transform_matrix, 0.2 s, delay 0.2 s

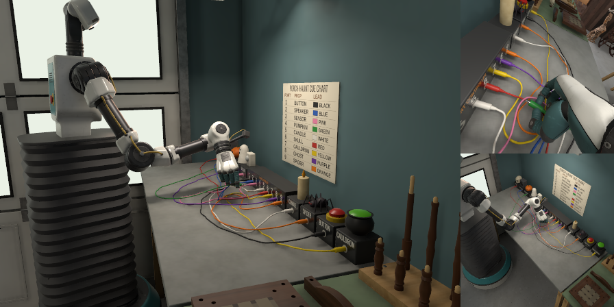R 431 -501 48, 21 -5 -98, -45 -89 -6, 1, tips 18 34 106, 19 56 108, 7 45 62, -10 43 56, -22 42 51. Base. Camera -277 -1530 419, 54 82 -19, 83 -56 -2
matrix: 0.867 -0.452 0.210 0.431 -0.454 -0.890 -0.045 -0.501 0.208 -0.056 -0.977 0.048; gripper: 0.001; thumb: 0.018 0.034 0.106; index: 0.019 0.056 0.108; middle: 0.007 0.045 0.062; ring: -0.010 0.043 0.056; little: -0.022 0.042 0.051
base: 0.000 0.000 0.000

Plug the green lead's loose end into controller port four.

matrix: 0.917 -0.331 0.224 0.461 -0.332 -0.943 -0.037 -0.468 0.224 -0.041 -0.974 0.042; gripper: 0.000; thumb: 0.019 0.038 0.105; index: 0.020 0.052 0.106; little: -0.021 0.042 0.051
